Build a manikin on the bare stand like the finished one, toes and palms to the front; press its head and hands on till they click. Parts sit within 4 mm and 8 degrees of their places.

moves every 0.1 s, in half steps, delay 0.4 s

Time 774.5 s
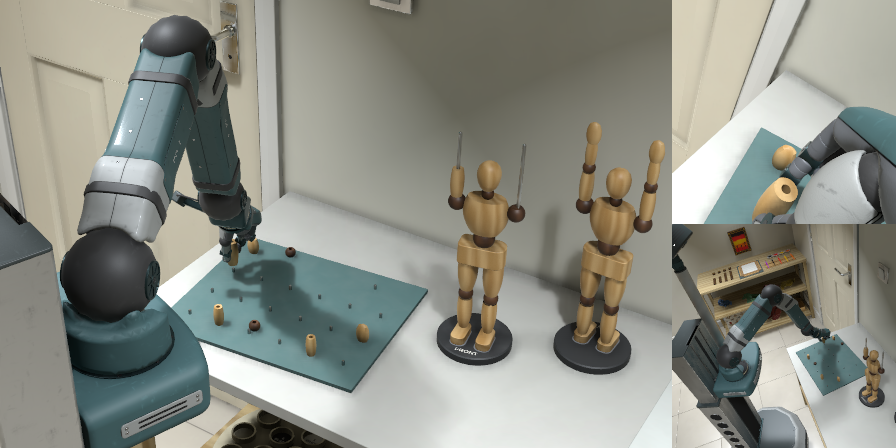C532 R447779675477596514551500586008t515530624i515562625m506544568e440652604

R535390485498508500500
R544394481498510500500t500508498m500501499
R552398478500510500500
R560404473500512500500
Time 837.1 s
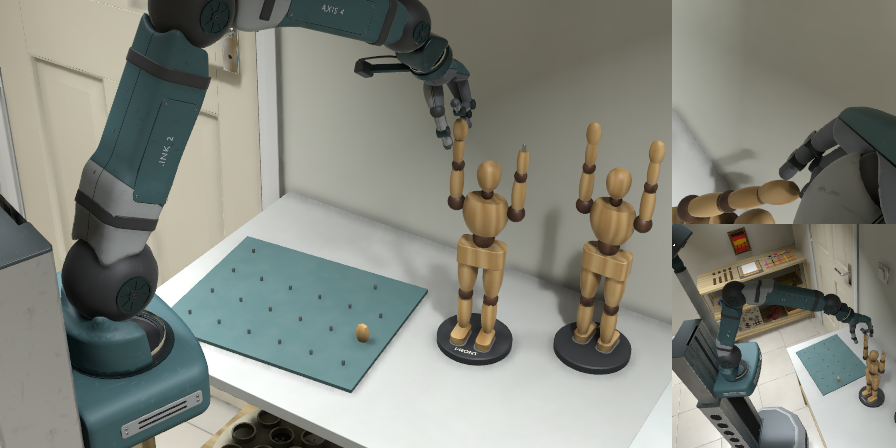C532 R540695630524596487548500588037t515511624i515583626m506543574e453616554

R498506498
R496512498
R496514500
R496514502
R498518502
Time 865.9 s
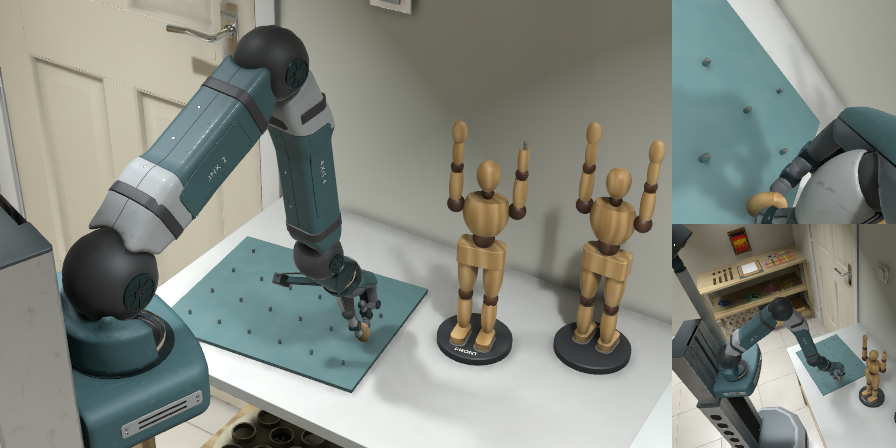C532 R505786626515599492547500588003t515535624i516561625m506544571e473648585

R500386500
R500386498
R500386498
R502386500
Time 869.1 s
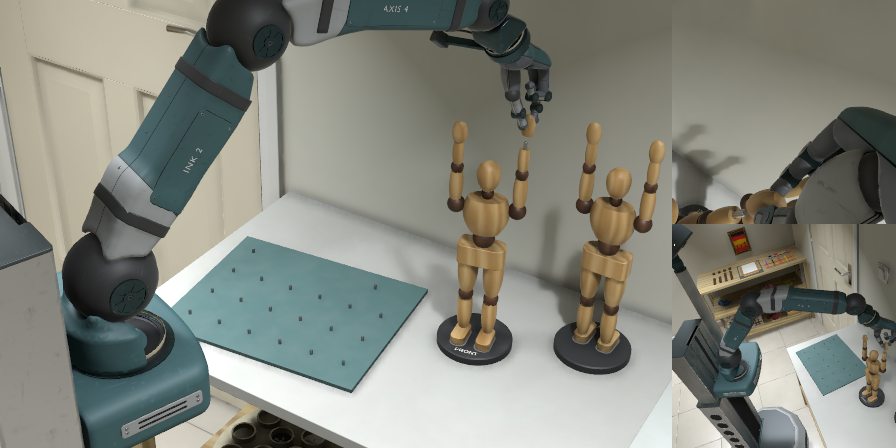C532 R565687625512599488569500572003t517535624i515561625m506544566e468625559

R502510500
R504508500
R502510500
R500514500
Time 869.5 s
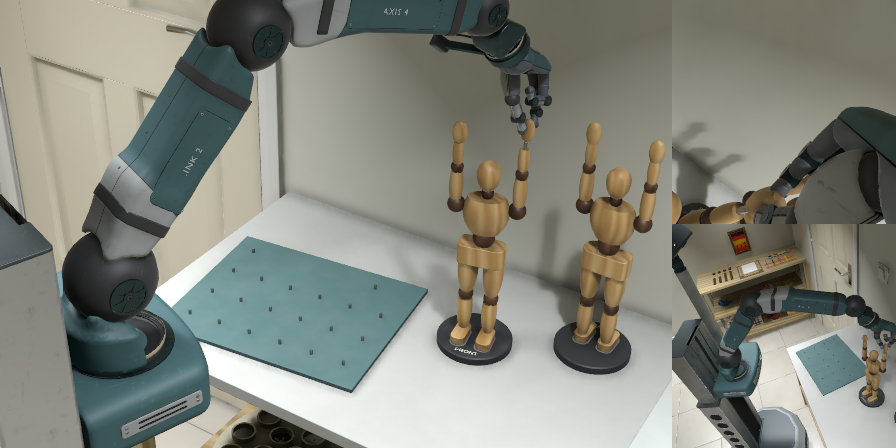C532 R565689624512599488569500572003t517535624i515561625m506544566e468625559

R498512500
hold
Rt499505499
hold
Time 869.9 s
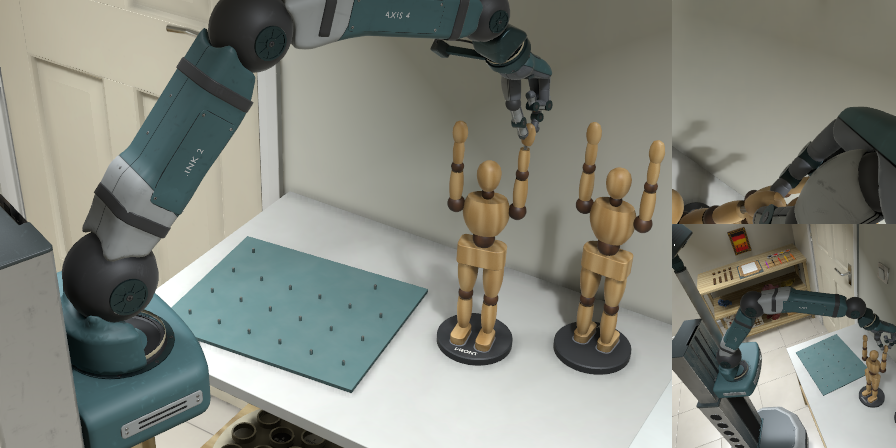C532 R566691624512599488569500572003t517535624i515561625m506544566e469625559

hold
R500500500496492496500
R496500500491482489500
R494500502487474485500
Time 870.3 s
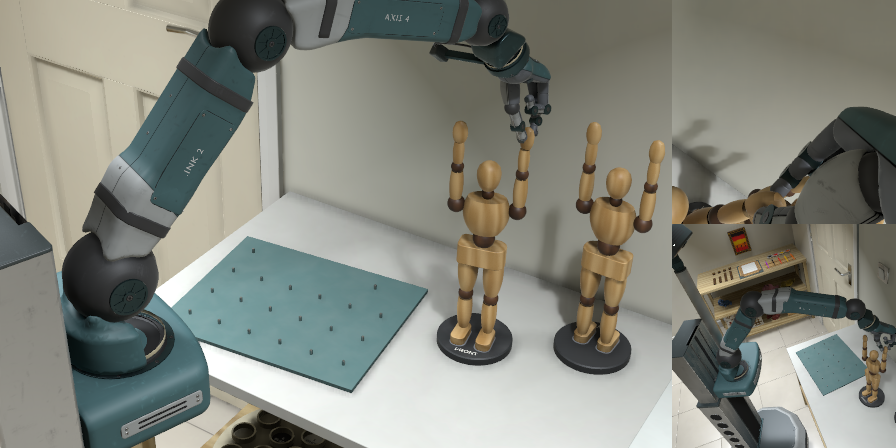C532 R565692624512599488569500572003t516535625i515561625m506544566e469625559

R492500501487472481500
R494500502488472479500
R494502500488472479500
R494502500488472477500
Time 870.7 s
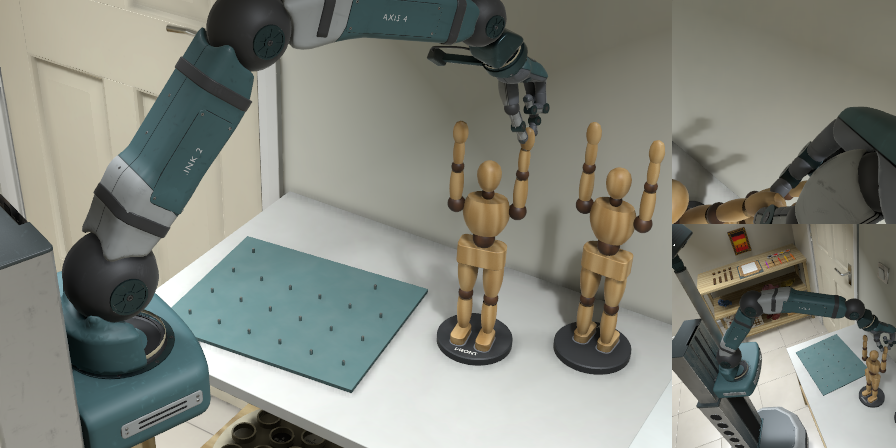C532 R565692624518597485563500578003t516535625i515561625m506544566e468625559

R494502500488474475500
R494502500490474473500
R496502500490476473500
R496504498490478471500
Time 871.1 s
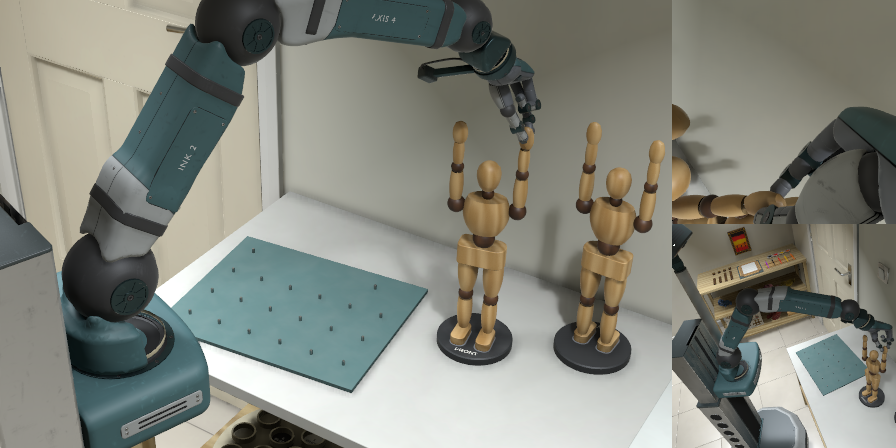C532 R564692625535592482546500589003t516535625i515561625m506544566e466623558

R496504498492478471500
R494504498492480469500
R496504500494484471500
R496506500496486474500i501494499
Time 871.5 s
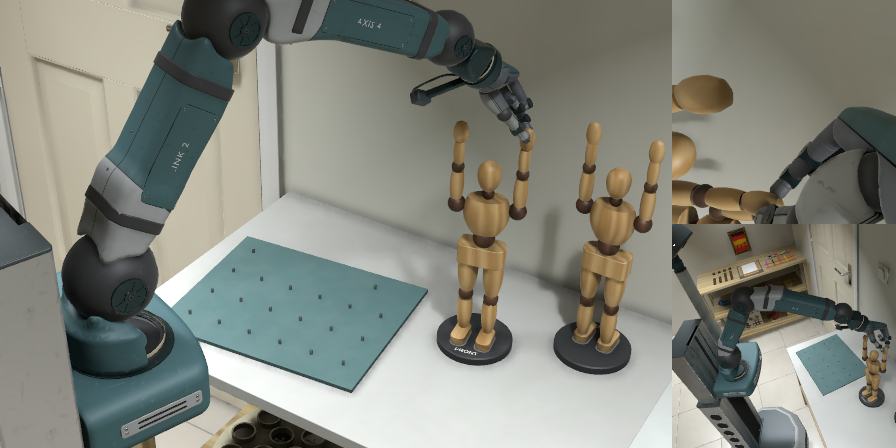C532 R564692625555582483529500596002t516536625i515561625m506544566e462620556

R498506498498490478500
R498504498498492480500
R498504498497492482500
R500504500497494488500
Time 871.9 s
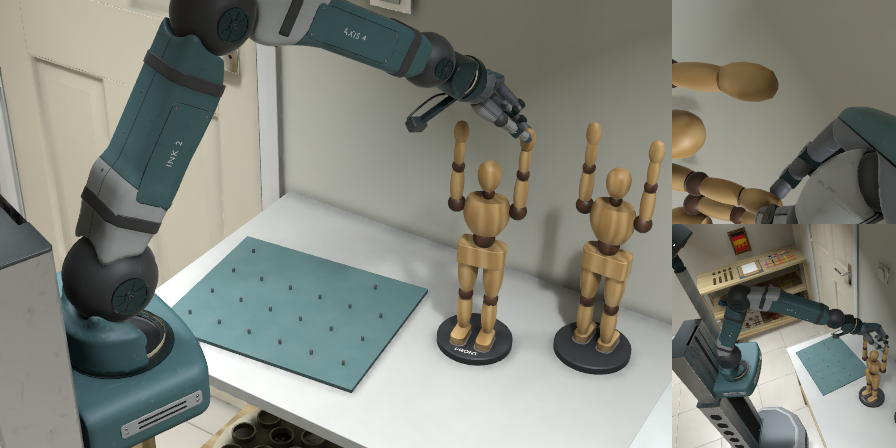C532 R564692625573567488516500599001t516536624i516560625m506544566e459618554

R500502500
R502502500500500500500
Ri500496499
Rt500503499m500500501
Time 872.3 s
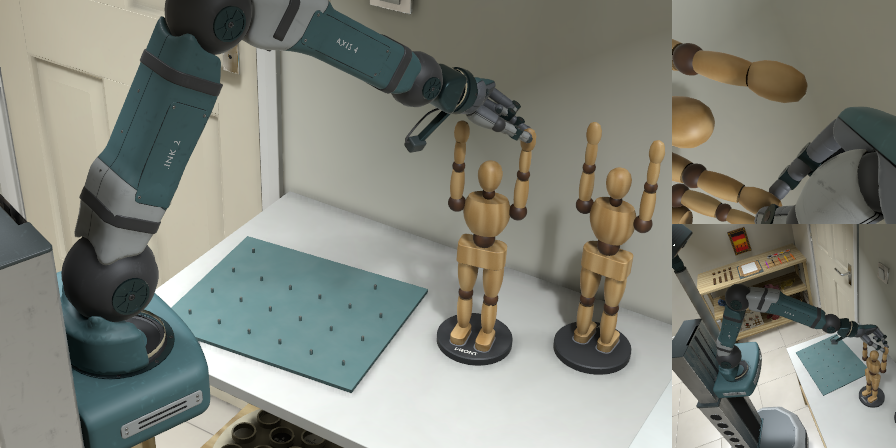C532 R564692624583556492510500600001t515536624i516560626m506544566e458617554

R502500500501504508500
R502498500503508518500
R504496500502510522500
R504496500502510524500
R504498502504512524500t501504499m500500501
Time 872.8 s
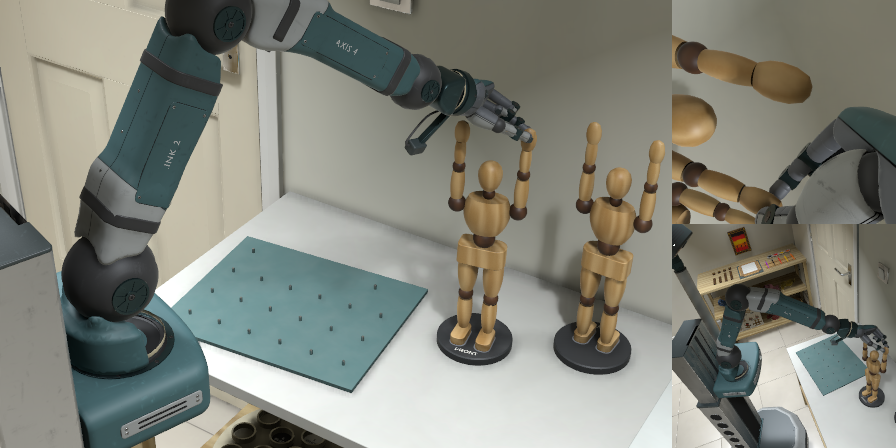C532 R564693624583555492510500600001t515536624i515560626m506544567e458617554

R504498502506514527500
R504498500506516527500
R504498500506516525500
R504498500504514520500
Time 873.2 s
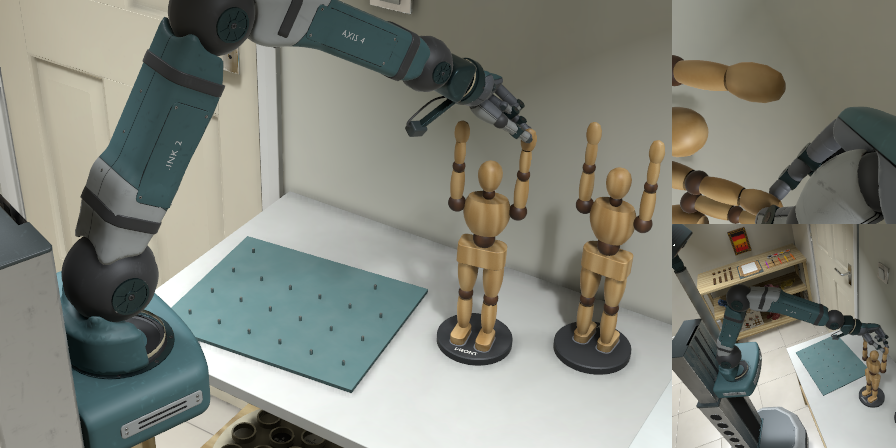C532 R564692624572568488517500599002t515535624i516560626m507544567e459618554

R504498502505512516500
hold
hold
R500500500500500500500
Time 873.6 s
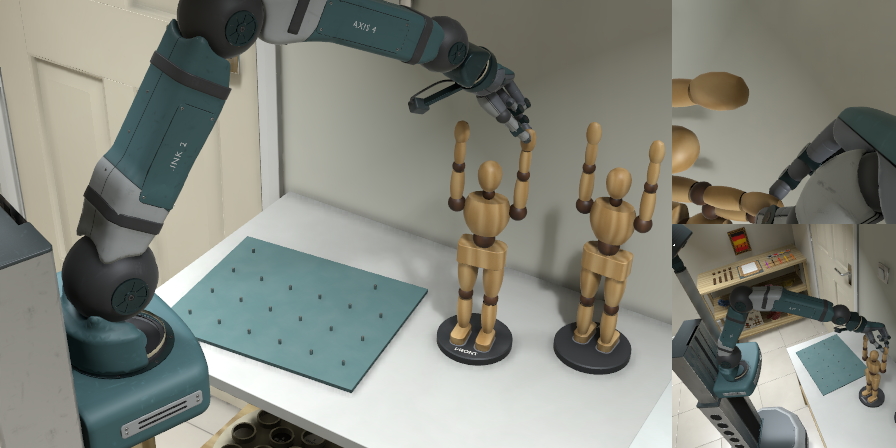C532 R564692624557580484528500596001t515535624i516560626m507544568e461619555

hold
Rt501503499i500497499
R500504500t500501500i500499500
Rt500499500i500501500
Rt500497500i500503500
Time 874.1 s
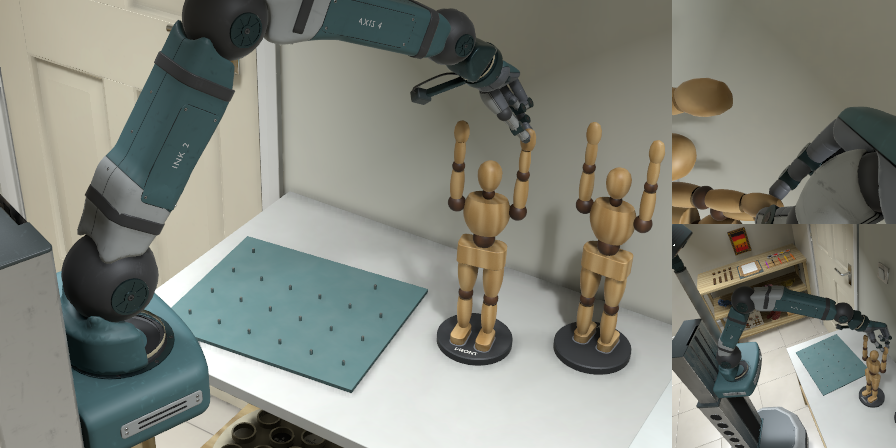C532 R564692625552584483532500595001t515535624i516560626m507544568e462620556

R502500500500502502500t500495500i500505500
R502498498502506506500t500482499i499517499m500500502
R502496498505512512500t500478500i499520500m500499503
R502498498509518519500i500515500m500499504
R502502496510522523500t500492500m500500504
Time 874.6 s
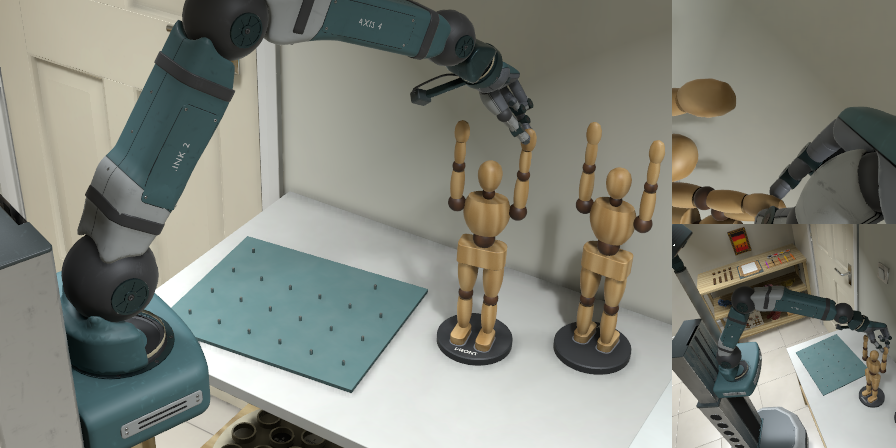C532 R564692625552584483532500595004t515534625i516561626m507544568e462620556

R502506494510526523500
R501508492510526521500
R497510490511524519500
R497510490509520515500
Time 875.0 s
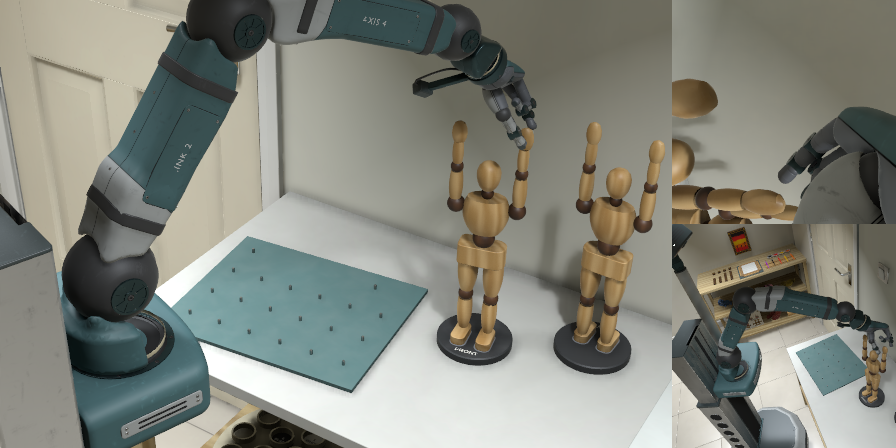C532 R564692624544588482539500592033t515514625i515581626m507543571e463621557

hold
R500502498502504502500
hold
hold
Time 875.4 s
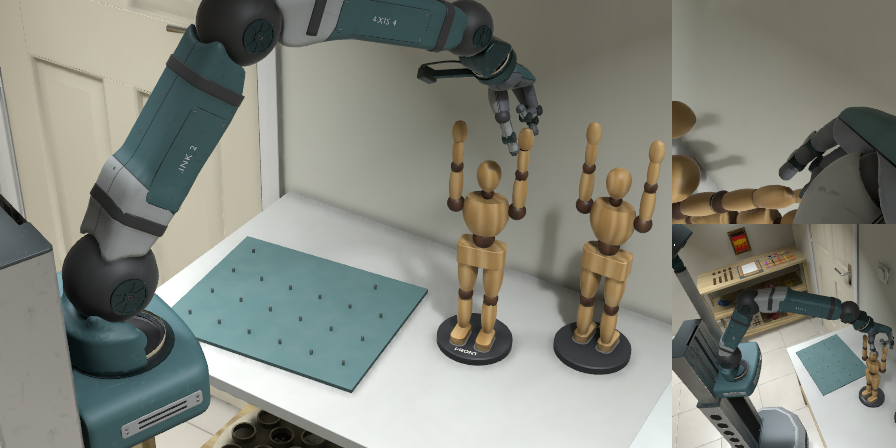C532 R563694623526595483555500584036t515512624i515582626m507543574e466623557

R502500504496490494500t501507500i500495500
R501500510493482487500t501513500i500489500
R503502512489478483500t500512500i500488500
R503502512489476481500t500506500
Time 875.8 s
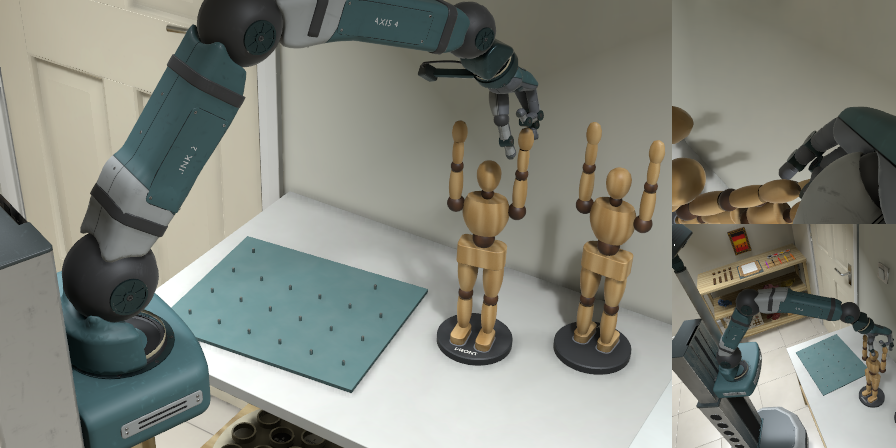C532 R563695622522596484559500581036t515511624i515582626m507543574e466623557

R499502508490476479500t500503499i500495499
R496500504490478479500t500502500i500496500
R496492500491482481500t500499500i500499500
R498484500495486486500t500504499i500495499
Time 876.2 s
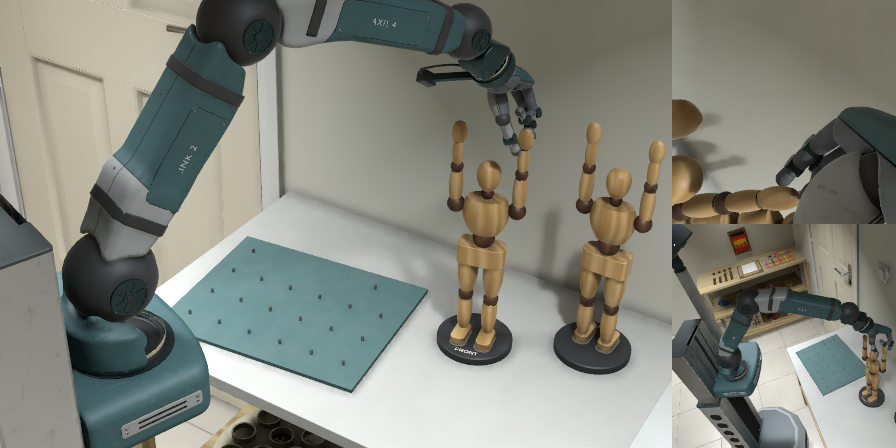C532 R564695624531594482551500586021t515522624i515573626m507543574e466623558

R498486500t500502500i500499500
R498494500498498498500t500504499i500495499
R500500500t500507499i501492498m500500497
Rt500498500i500501500m500500501
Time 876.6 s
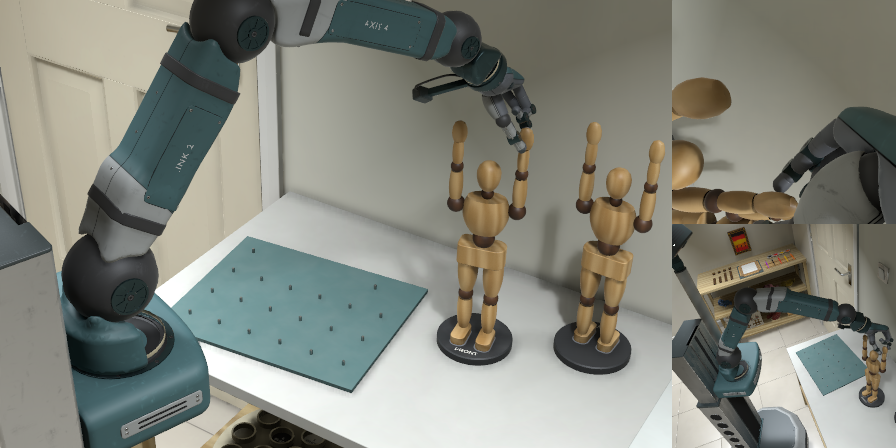C532 R564694625546587482536500593016t515524624i515568626m507543574e464621557

R500500500500500500500t499498501
R498500500498494494500
R498502502495488486500t500499501
R496502500495486482500
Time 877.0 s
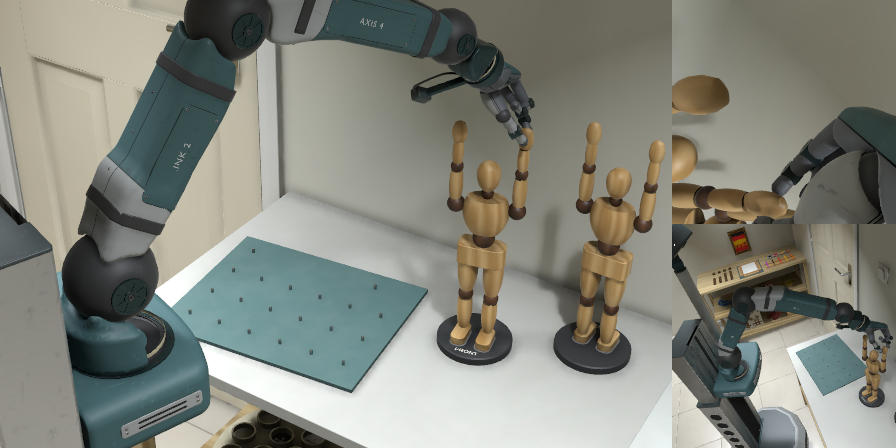C532 R564693625550585482533500594009t516529623i516562624m507543573e463621556

R496502500495488484500
hold
hold
hold
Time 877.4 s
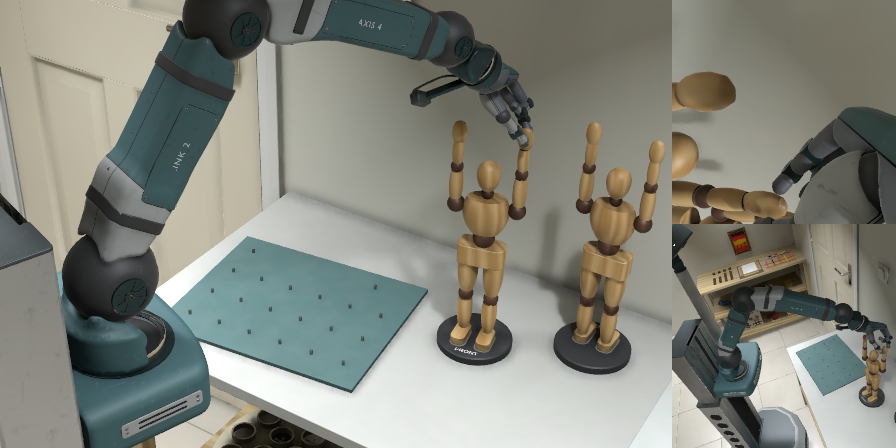C532 R564693625554582483529500596013t515527624i516566625m507543575e462620556

R500502500
R500504500
R500502500
R500498500
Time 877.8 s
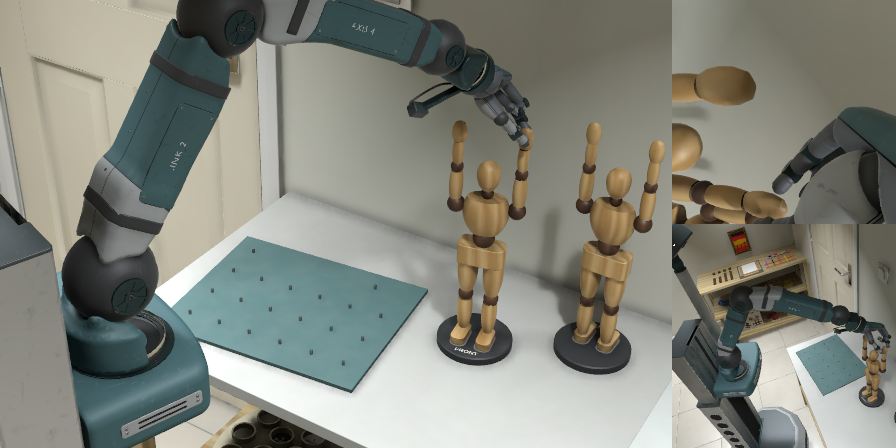C532 R564693625561578485524500597013t515527625i516566625m507543575e461619556

R500496498
hold
hold
hold
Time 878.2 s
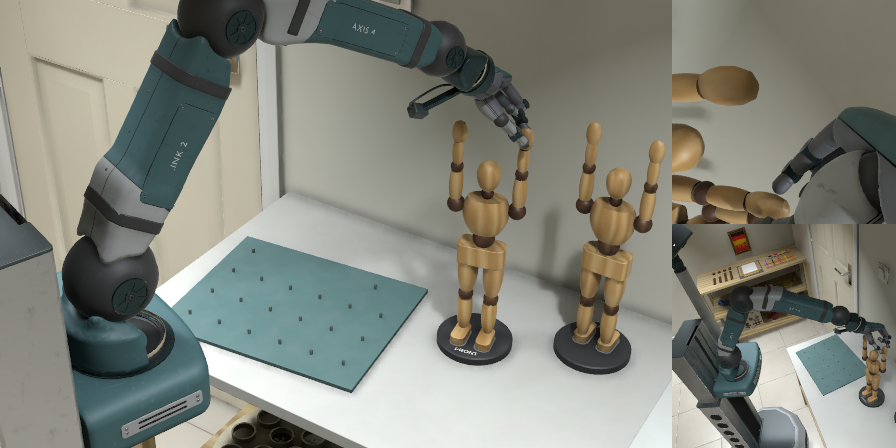C532 R564693625561578484524500597013t515527625i516566625m507543575e461619556

R502490500504506506500t500501500
R504480500507512515500
R504478500510518521500
R504482500512522523500
R506484500512524523500
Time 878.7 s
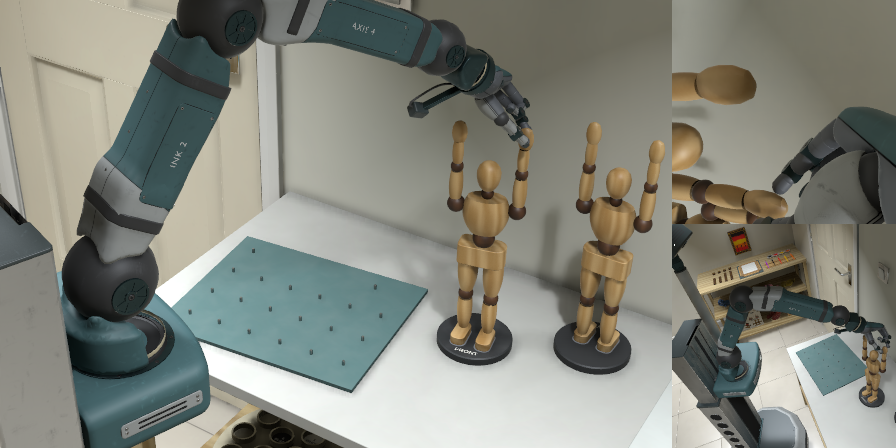C532 R564693625561578484524500597013t515527625i516566625m507543575e461619556

R506484500510522523500
R506484498510524523500
R506486498510524523500
R504492498509522519500
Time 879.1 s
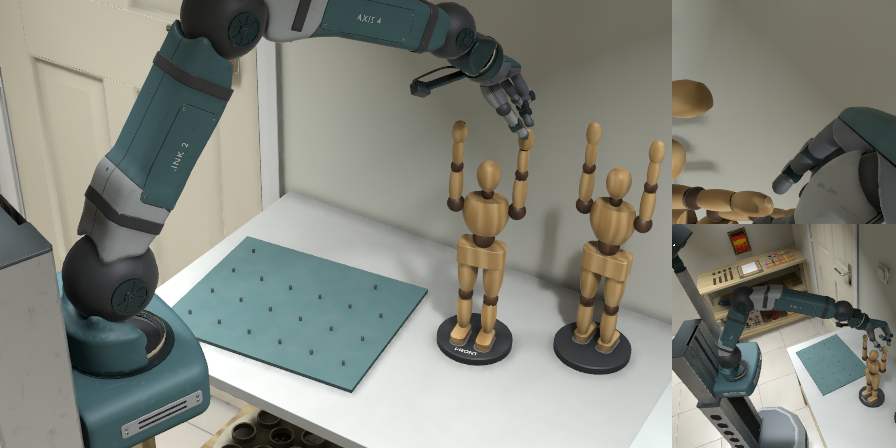C532 R564689625548586483536498593013t515527625i516566625m507543575e462620556

R504498498507516515500
R502500498503510508500
hold
R500500500
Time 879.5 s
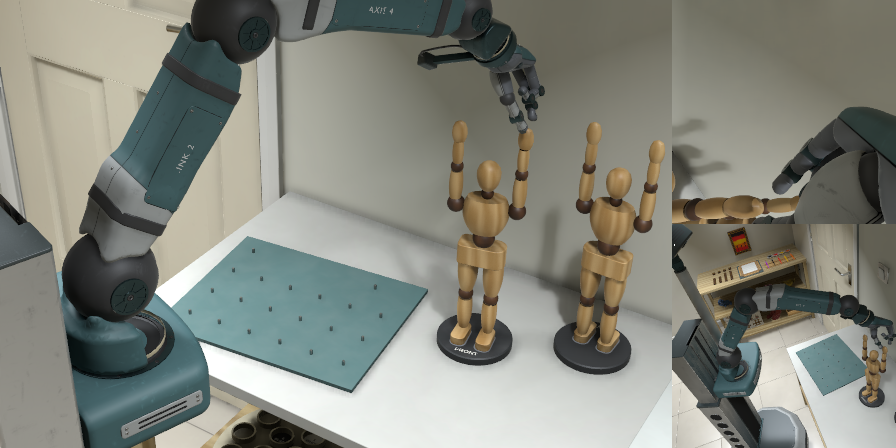C532 R565687625531594483552498586012t515527625i516566625m507543575e465622557

hold
R500500500498498500500
R500500500496492496500
R498500502495486490500
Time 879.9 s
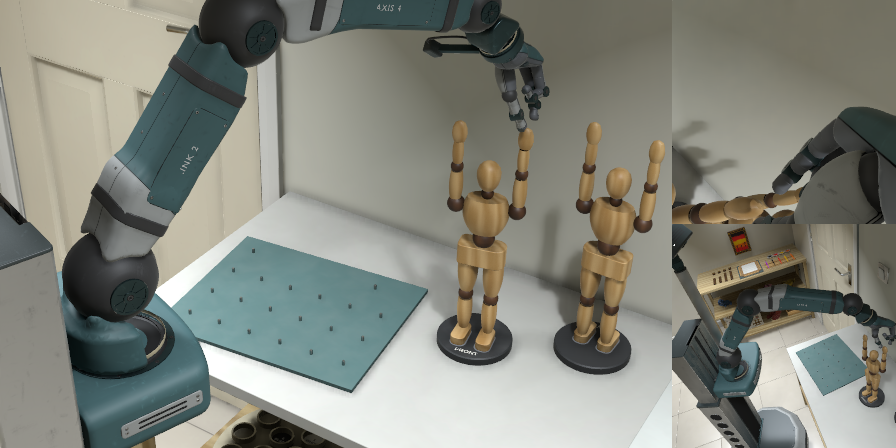C532 R565686625523596484558499581012t515527625i516566625m507543575e466623558

R496500502491480485500
R496502500489478483500
R498504500489478481500
R498510500491480481500
R498528502495488488500
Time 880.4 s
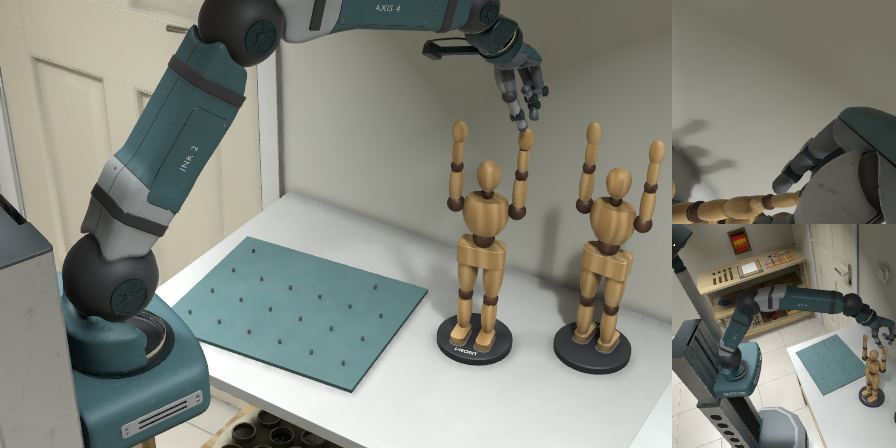C532 R565686625527595483554500584012t515527625i516566625m507543575e466623558

R498542500
R500534500
R500512500500500500500
hold
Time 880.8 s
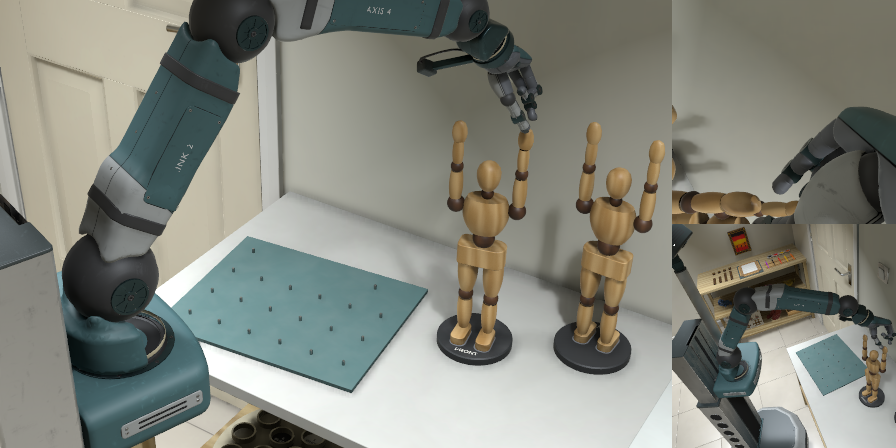C532 R565687625541589482541500591012t515527625i516566625m507543575e464621557

hold
Rt500506500i500497501
hold
Rt500506500i500495500
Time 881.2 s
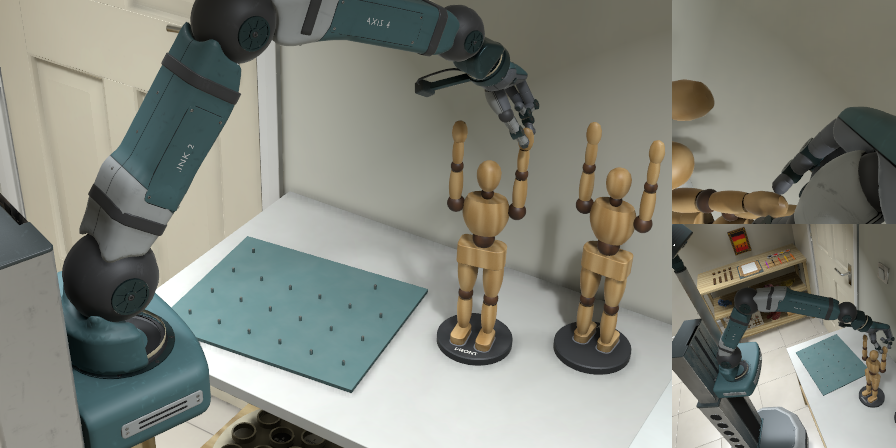C532 R565693625543588482539500592012t515527625i516566625m507543575e464622557

Rt500505500i500493500
Rt500505500i501493500
Rt500502499i500497499
Rt501506497i501494497m500500498
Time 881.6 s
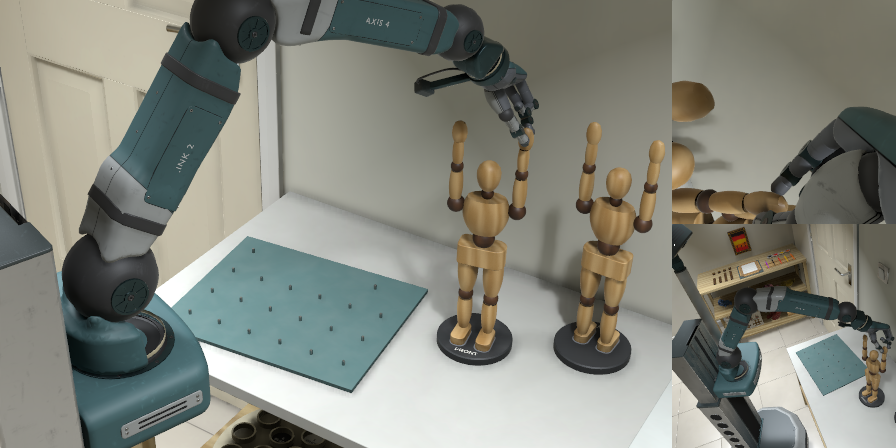C532 R565693625543588482539500592007t515532625i516564626m507543575e464622557

Rm500500497
Rt501508498i501493498m500500497
Rt500507499i501494499m500500497
hold
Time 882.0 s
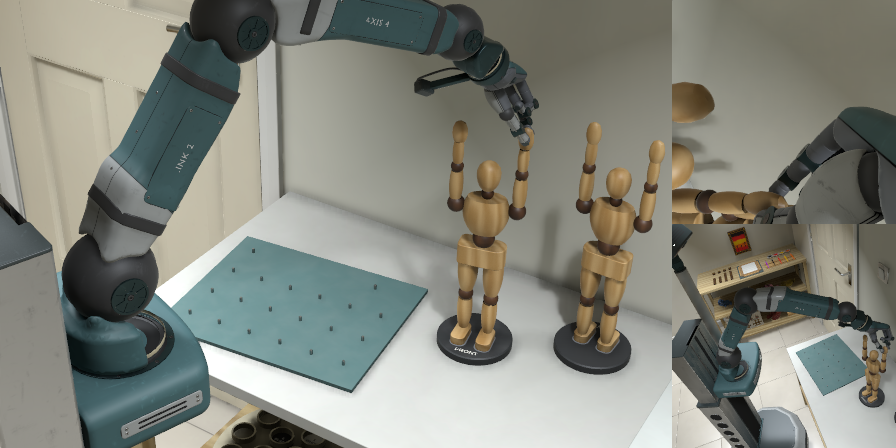C532 R565693625543588482539500592004t515533625i516560626m507543575e464622557

Ri501493498m500500497
hold
Rt501507498m500500497
hold
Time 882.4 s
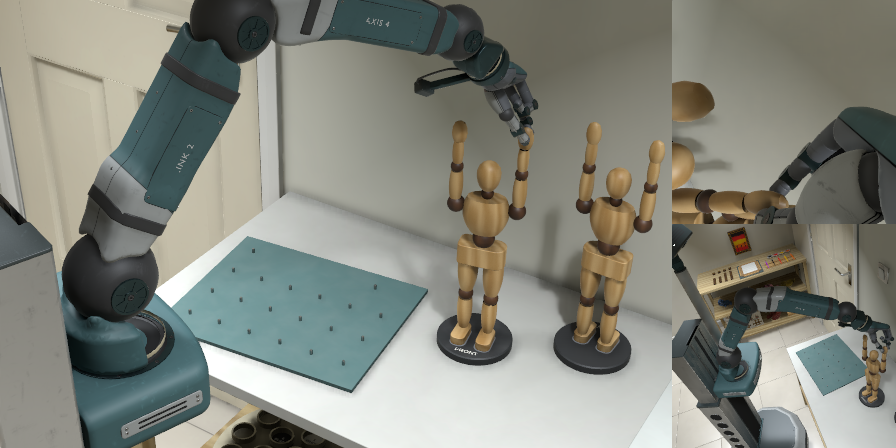C532 R565693625543588482539500592003t515534625i516560626m507544571e464622557

hold
R500498500
R500494500
R500492500
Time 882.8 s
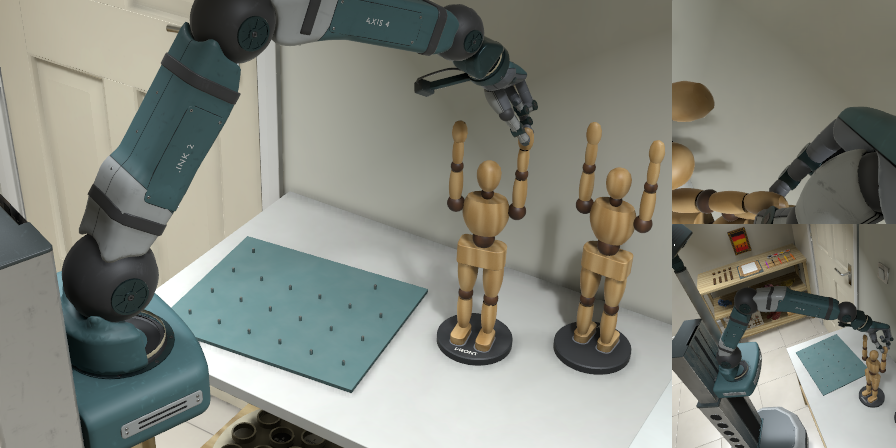C532 R565693625543588482539500592003t515534625i516560626m507544568e464622557

R500494500
hold
R500502500
hold
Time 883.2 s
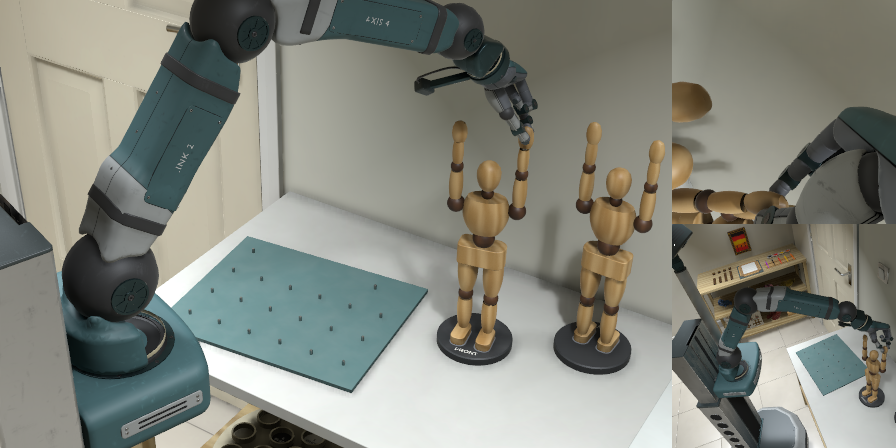C532 R565692625543588482539500592003t515534625i516560626m507544567e464622557

R500502500
hold
hold
R498500498498494494500
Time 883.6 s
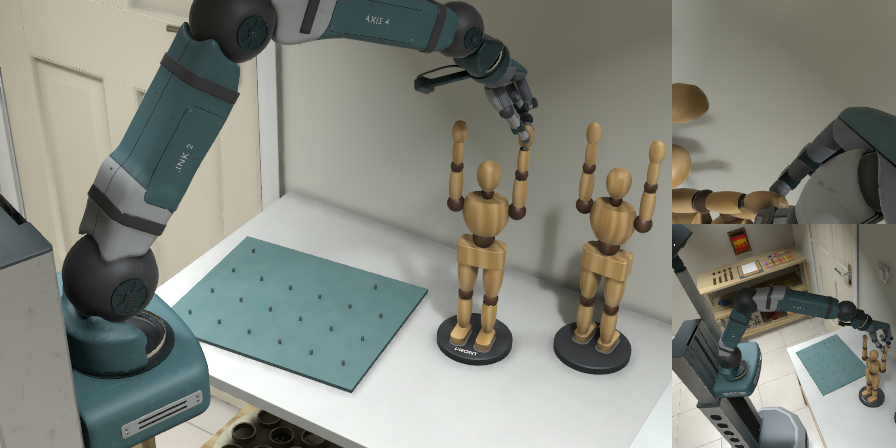C532 R565692625543588482539500592003t515534625i516560626m507544567e464621557

R496502498497490490500
R496502498495490488500
R498502500497492490500
R500500500496494494500
hold
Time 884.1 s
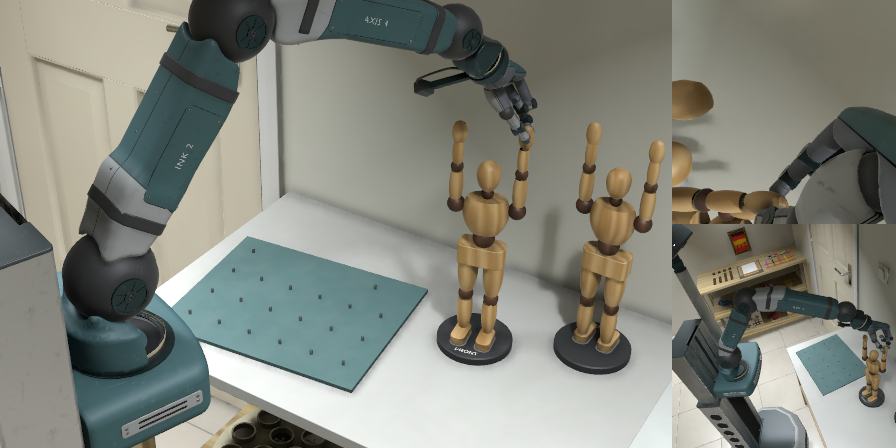C532 R565692625546587482537500593003t515534625i516560626m507544567e464621557

R500500500500500500500
R500500500
Rt501505499i501495499
R500502500t500502500i500498500
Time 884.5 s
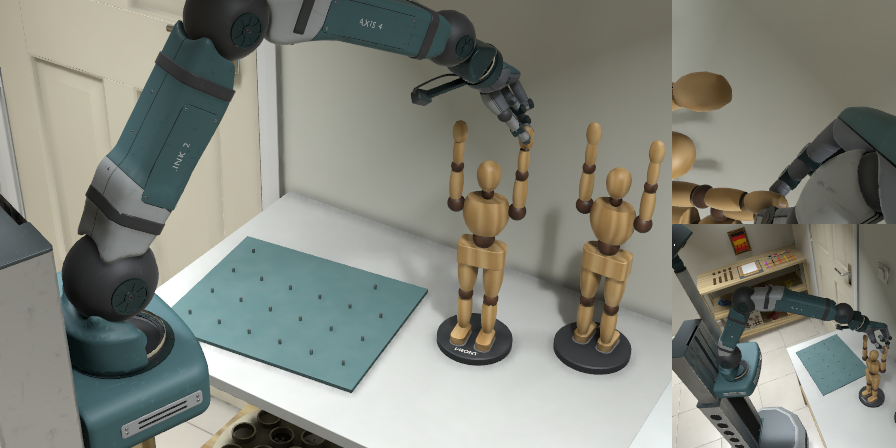C532 R564692625552583483531500595003t515534625i516560626m507544567e462620556

R500504500t500499500i500501500
R500502500t500497500i500503500
R500498498t500495499i500505499
R500496498502506506500t500483499i499516499m500500502
R502498498505512514500t500479499i499520499
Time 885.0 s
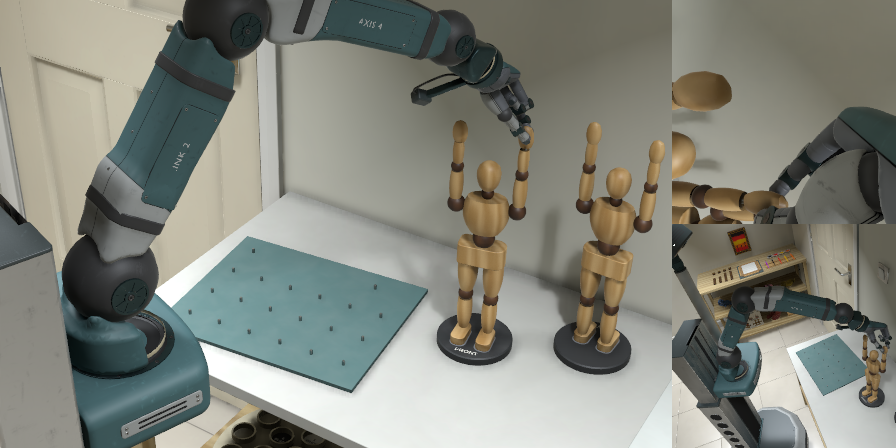C532 R564692625552584483532500595004t515534625i516561626m507544567e462620556

R504500498509518519500t500484500i500515500
R504502496510522523500m499500505
R500504494510526523500
R499506492510526521500m500500504
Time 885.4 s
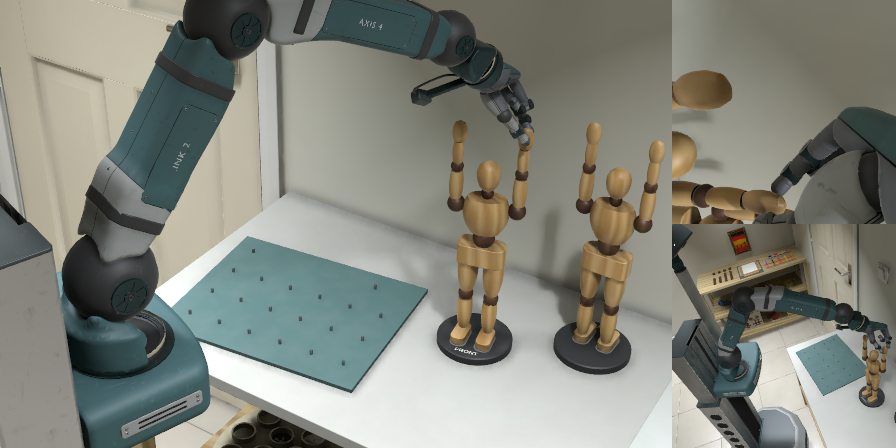C532 R564692624551584483533500594014t515527625i515567625m507544567e462620556

R497510490511524517500
R499510490509520513500m500500501
R498506494505512508500
hold
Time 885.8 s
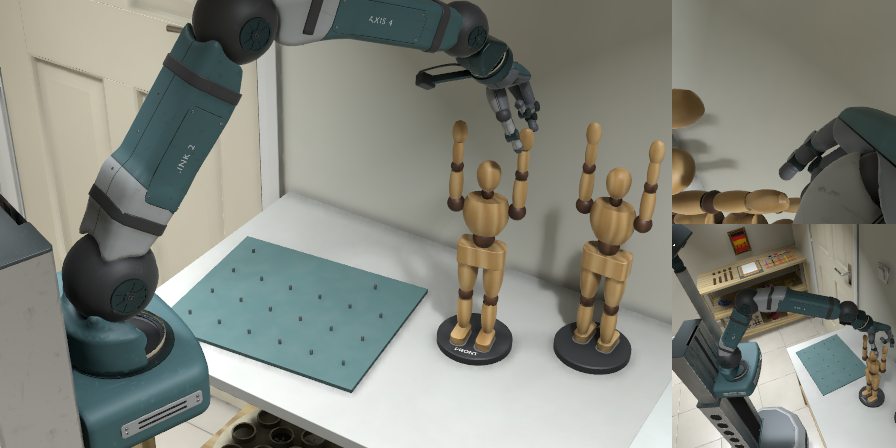C532 R564693624535592482547500588037t515511624i515582625m506543572e465622557

hold
hold
R498506498
R498512498
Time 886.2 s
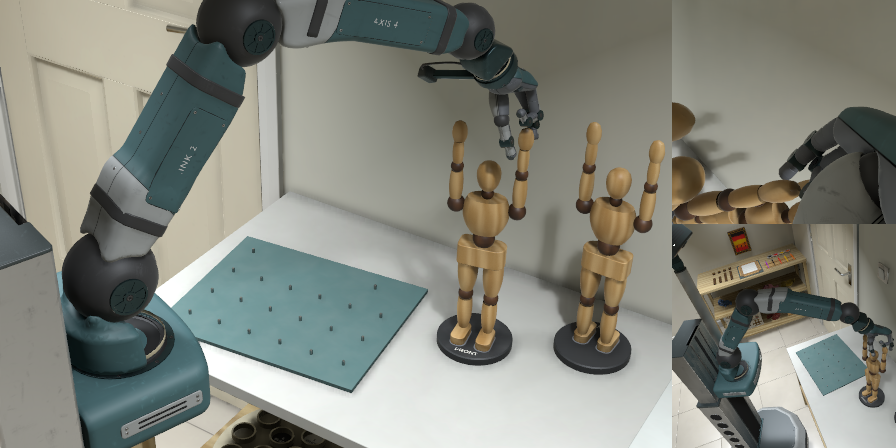C532 R563695622523596484559500581037t515511624i515582625m506543574e466623557

R502514498
R504516498
R506520498
R504526500
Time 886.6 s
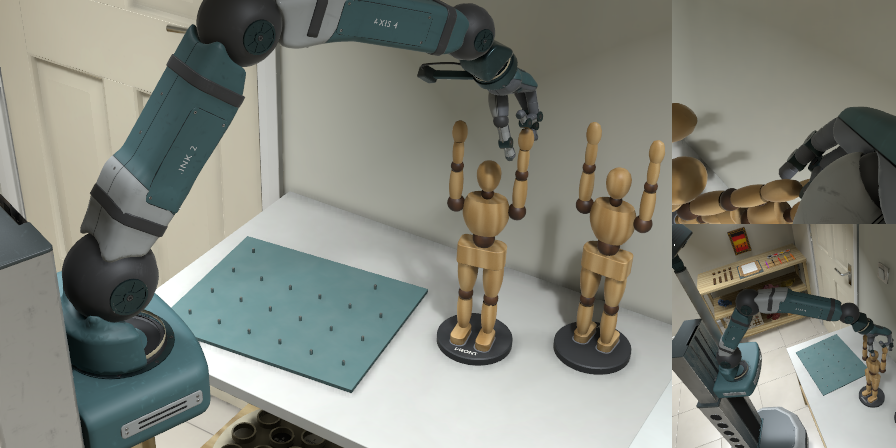C532 R563696622522596484559500581037t515511624i515582625m506543574e466623557

R502528500
Rm500500503
R500524498498500504500m500501504
hold
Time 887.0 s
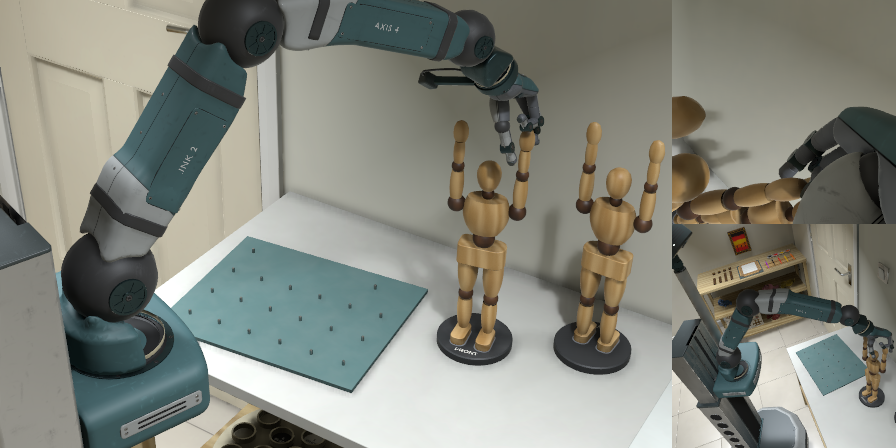C532 R564697622523596484559499581037t515511624i515582625m506543572e467623557

R500520498i500499500m500500504
R498510498t500505500i500495500m500500502
R500498498t501510499i501490499m500500499
R500488498t500501500i500501500m500500502
R498480500498498500500t500497500m500500503
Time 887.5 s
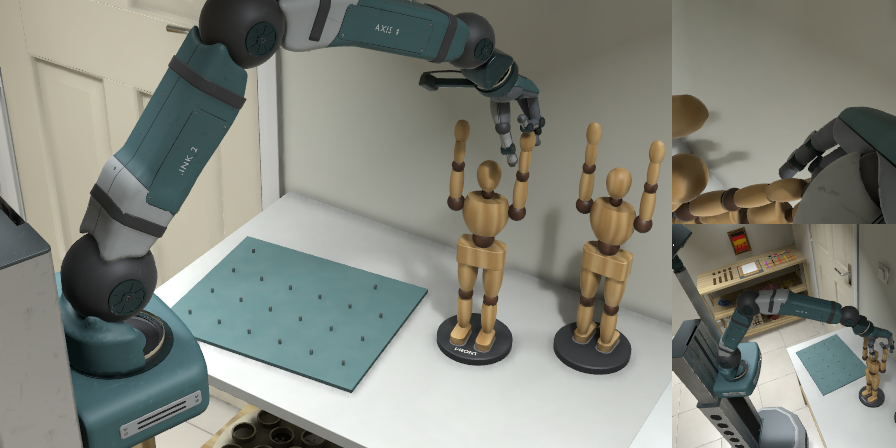C532 R564698622524596485559498580037t515511624i515582625m506544571e467623558

R477472506496490494500
R455470517495480490500m500500501
R438472523493474485500
R432476525491470485500
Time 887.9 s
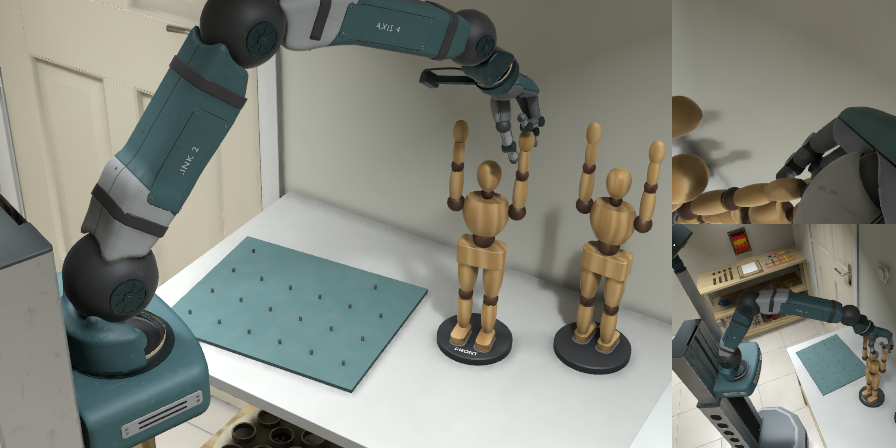C532 R564697622522596484559500581028t516517624i516576625m507544572e467623557

R430478525491470483500
R430480525493470483500
R438486521493474485500
R450494518495480490500
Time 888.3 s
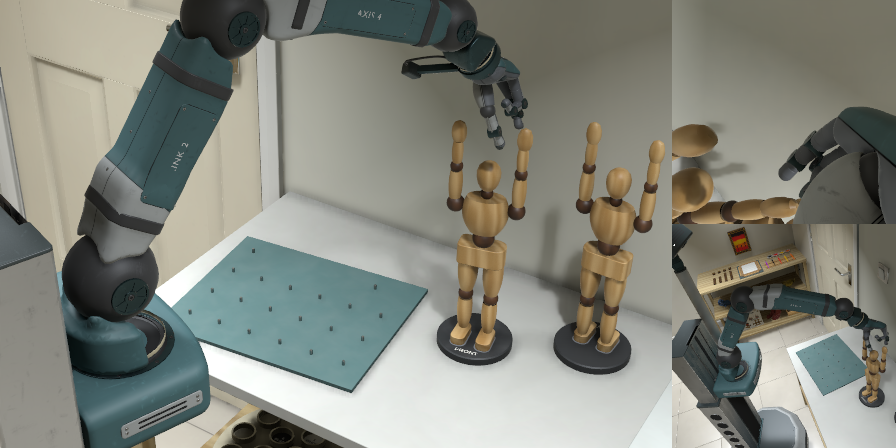C532 R556691625531594484549499587035t515513624i515581625m507543575e460619556

R473500512496488496500
hold
R498500502500500500500
hold
